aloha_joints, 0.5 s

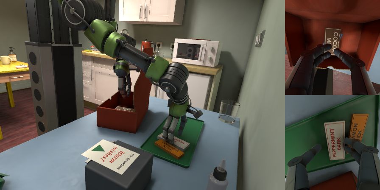R joints -15 29 38 43 -57 95, 594 -19 29, 0 -2 -100, -18 -98 2, 57, tips 0 -37 145, 12 36 146, -12 37 146. L joints -35 -23 114 22 -57 132, 319 36 116, 12 5 -99, 29 -96 -2, 5, tips 0 12 145, 12 -10 147, -12 -11 147. Torso joints 838. Base. Camera 748 -566 358, -46 83 -31, 86 51 7
[-0.603, -0.407, 1.998, 0.381, -0.999, 2.304, 0.04, 0.000, 0.012, 0.145, 0.012, -0.010, 0.147, -0.012, -0.011, 0.147, -0.265, 0.513, 0.665, 0.747, -0.989, 1.654, 0.45, 0.000, -0.037, 0.145, 0.012, 0.036, 0.146, -0.012, 0.037, 0.146, 0.838, 0.000, 0.000, 0.000]

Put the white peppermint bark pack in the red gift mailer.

[-0.603, -0.407, 1.998, 0.381, -0.999, 2.304, 0.04, 0.000, 0.011, 0.145, 0.012, -0.010, 0.147, -0.012, -0.011, 0.147, -0.282, 0.539, 0.618, 0.757, -0.963, 1.650, 0.45, 0.000, -0.038, 0.145, 0.012, 0.036, 0.147, -0.012, 0.037, 0.146, 0.838, 0.000, 0.000, 0.000]
